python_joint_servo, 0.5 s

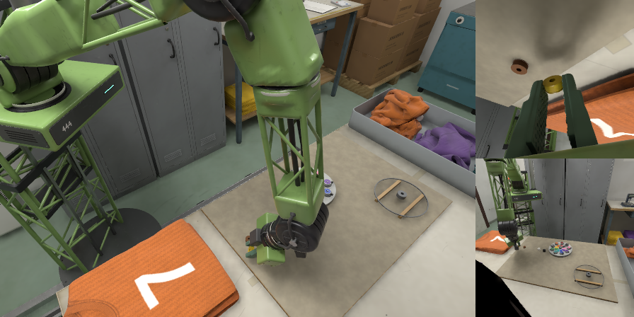R joints 15 64 103 0 42 -30, 711 -174 41, -47 12 -88, 20 -95 -24, 19. Torso joints 849. Base. Camera 779 -555 741, -18 71 -68, 97 24 -1
arm.servo_j([0.259, 1.118, 1.794, -0.006, 0.735, -0.517])
arm.gripper.move(0.019)
torso.move(0.849)
base.move(0.000, 0.000, 0.000)

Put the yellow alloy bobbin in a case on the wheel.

arm.servo_j([0.234, 1.240, 1.541, 0.001, 1.237, -0.047])
arm.gripper.move(0.015)
